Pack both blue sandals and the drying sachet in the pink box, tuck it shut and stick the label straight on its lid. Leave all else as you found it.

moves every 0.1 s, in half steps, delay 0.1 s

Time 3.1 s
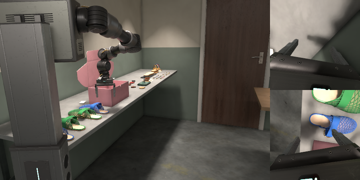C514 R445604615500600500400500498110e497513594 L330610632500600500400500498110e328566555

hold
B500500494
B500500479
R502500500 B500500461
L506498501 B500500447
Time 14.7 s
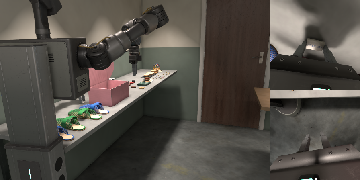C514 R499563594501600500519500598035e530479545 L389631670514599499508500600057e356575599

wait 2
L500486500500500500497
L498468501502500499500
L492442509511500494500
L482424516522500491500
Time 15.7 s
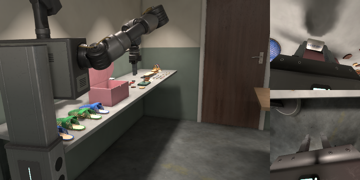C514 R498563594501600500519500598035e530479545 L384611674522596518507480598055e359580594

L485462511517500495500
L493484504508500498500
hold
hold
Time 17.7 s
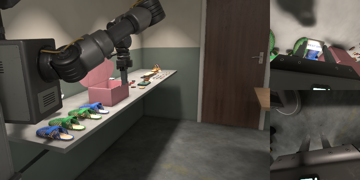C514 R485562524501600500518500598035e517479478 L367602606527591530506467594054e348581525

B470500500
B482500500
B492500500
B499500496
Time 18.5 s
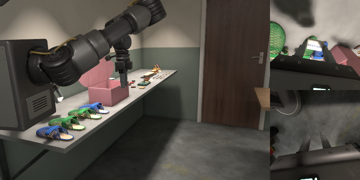C514 R487563511502600499522500598035e516479461 L372602597528592529510468594054e349581513

R503500497 L504498499 B508500458
B510500452
B511499445
L502500499 B512499439
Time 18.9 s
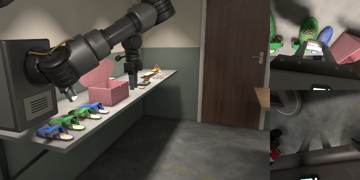C514 R502563497501600499537500593035e523479442 L402602600532592524524468591054e367581521

R501498497 B513499435
B514499431
L500500500 B515499425
B515499422
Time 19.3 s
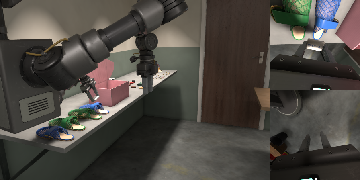C514 R518562474501600499556500583035e528479416 L442602596537592517543468584054e391581526

R502502499 L502500499 B515499420
R500500497 B516499417
L500498497 B517498416
B517498416
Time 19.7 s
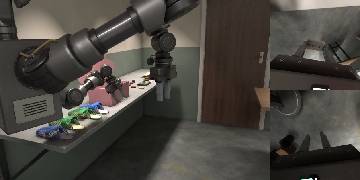C514 R530563444501600499574500567035e526479385 L486602581540592507562468571054e420581526

B516498416
B516498419
B516498419
B515498423
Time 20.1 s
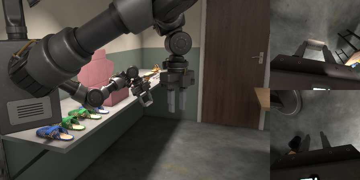C514 R535563412501600499589500546035e516479356 L527602555540592497578468554054e449581518

B515499426
B514499430
B513499434
B512499437
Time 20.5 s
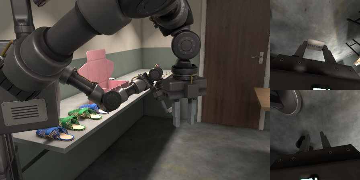C514 R533563384500600499596500527035e502479333 L555602526539592489587468536054e471581506

B511499445
L498498502 B509499451
B508499458
R498498504 B507499464
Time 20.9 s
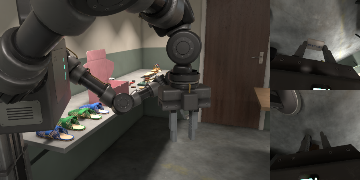C514 R528563364500600499599500512035e490479319 L571602502536592483592468522054e485581495

R500498504 L498500502 B505499472
B504499480
L498500504 B502499487
R500500504
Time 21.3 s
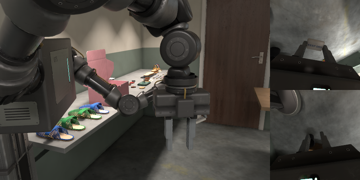C514 R525563357500600499600500505035e484479314 L576602491535592481593468516054e491581490

hold
hold
hold
R500500498
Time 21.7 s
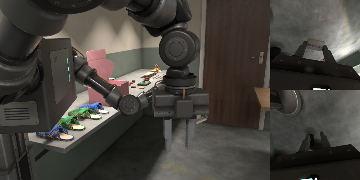C514 R525563357500600499600500505035e484479315 L576602491535592481593467516054e491581490

hold
hold
hold
L498496498505510488500 B500500500
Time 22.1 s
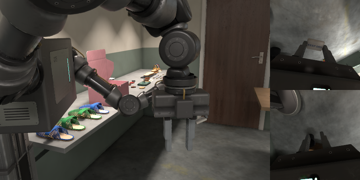C514 R525563357500600499600500505035e484479314 L576602491535592481593467516054e491581490

L498490494510520475500
L493486488516528465500
L493482486521532456500
L493480488527534454500
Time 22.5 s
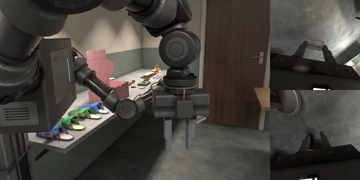C514 R525563357500600499600500505035e484479314 L576600489552583482584447496054e484587488

L493478490531532452500
L493478490531530454500
L493478488533530454500
L493476488537526455500
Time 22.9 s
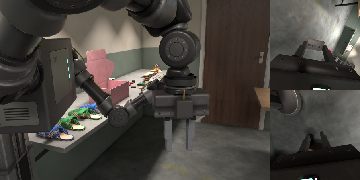C514 R525563357500600499600500505035e484479314 L574595487574566486559427465054e475598504

L491480487537524455500e458502679
L491484489534520462500
L491488493528514470500
L496492498515506483500
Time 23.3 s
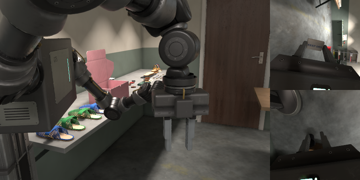C514 R525563357500600499600500505035e484479314 L573591484586549488535426442054e469597529

L498498500
L500500500500500498500
hold
hold
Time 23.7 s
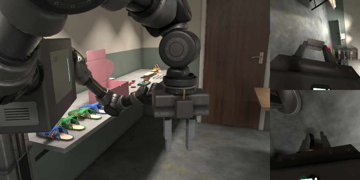C514 R525563357500600499600500505035e484479314 L572591484588545489530427439054e469595537

hold
L500498500e507486516
Le521462541
Le532442556
Le534434558
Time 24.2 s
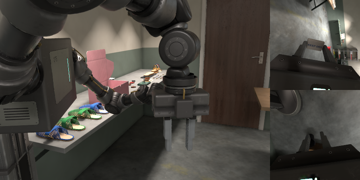C514 R525563357500600499600500505035e484479314 L572591484588545489530427439054e472588544

L500500500500502500500e536430552
Le535426546
Le535426538
Le534424532
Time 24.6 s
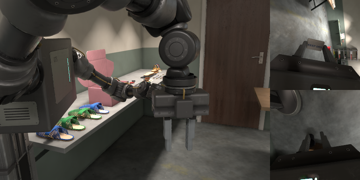C514 R525563357500600499600500505035e484479314 L572591484589545489529427438054e479573553

Le536424524
Le535422518
Le533422512
L500500500e532422506
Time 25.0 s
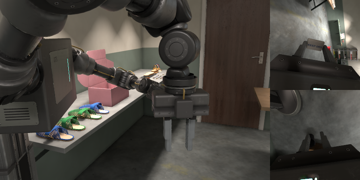C514 R525563357500600499600500505035e484479314 L572591484589545489529427438054e486557557

Le532422500
Le532422494
Le533416486
Le531420482
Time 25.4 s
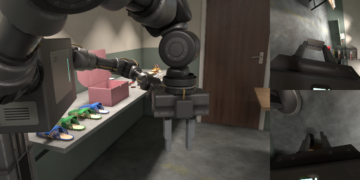C514 R525563357500600499600500505035e484479314 L572591484589545489529427438054e493541557

Le530418476
Le530418470
Le530420464
Le525422456
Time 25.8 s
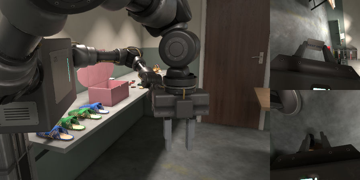C514 R525563357500600499600500505035e484479314 L572591484589545488529427438054e499524551

Le520446465
hold
L498502502
hold
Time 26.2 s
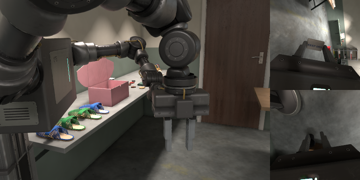C514 R525563357500600499600500505035e484479314 L572591484588545488529427438054e501517546

hold
hold
L472490504511504513500e493492515
L443480510522510529500e489472519
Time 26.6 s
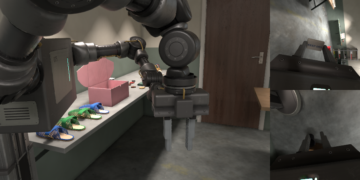C514 R525563357500600499600500505035e484479314 L572591484588546489530428438054e500517548

L413466518533516542500e490430503
L395462523537522550500e491394485
L385456526540526555500
L382456530538528558500
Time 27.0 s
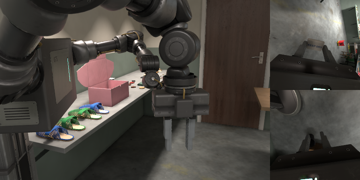C514 R525563357500600498600500505035e484478314 L554585488569571491538454420054e498500547

L378454530534532560500
L380456530530532560500e466416496
L395460525524530553500e470434496
L419468517517524541500e478454497
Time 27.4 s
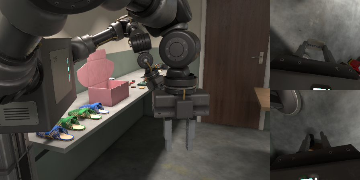C514 R525563357500600499600500505035e484479314 L530575493535594499530487405054e491483547

L453480509508516526500
L480492501
L496500500
hold
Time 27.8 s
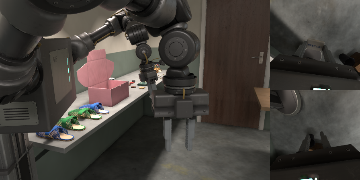C514 R525563357500600499600500505035e484479314 L522572495521598501522496403054e489480547

hold
B501500501
B504500503
B508500507
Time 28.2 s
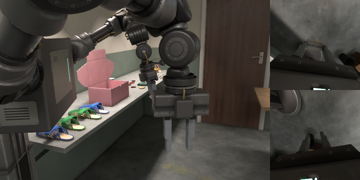C514 R525563357500600499600500505035e484479314 L522572495521598501522496403054e489480547

B513500512
B518500517
B523500521
L502502502 B527501525
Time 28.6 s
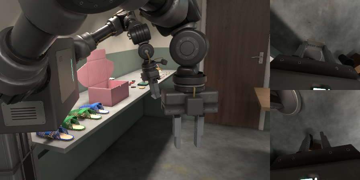C514 R532563361500600499600500508035e493479317 L525572498521598501525496403054e491480550

R502500502 B531501529
B535501531
B539501533
L502500502 B543502536
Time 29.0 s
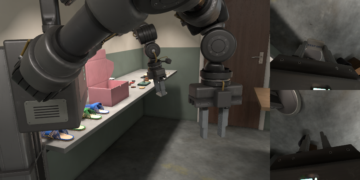C514 R554562375500600499599500517035e522479329 L534572511521598503534496406054e496480561

L500500502 B547502540
B550502542
B554502545
B557503549
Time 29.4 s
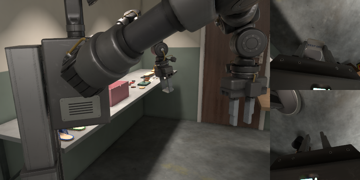C514 R581563395500600499596500529035e556479347 L544572529520598506545496411054e501480574

B560503551
R501500504 B562503552
B565503553
B568504558
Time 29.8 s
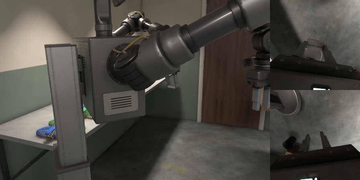C514 R611563427501600499590500543035e595479377 L554572553519598509558496419054e505480591

B569504558
R500500504 B571504559
B572504559
B574505562
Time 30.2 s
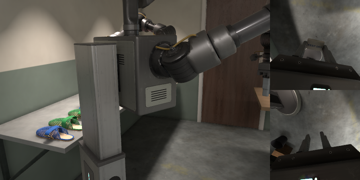C514 R640563469501600499581500559035e633479417 L561572582517598512572496430054e505480611

B576505564
B575505562
B576505563
B576505563
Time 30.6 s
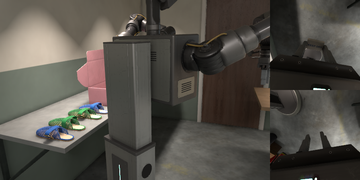C514 R661563519501600499568500573035e665479466 L562572615514598515584496446054e502480632

B577505563
B575505561
B575505562
B574505561
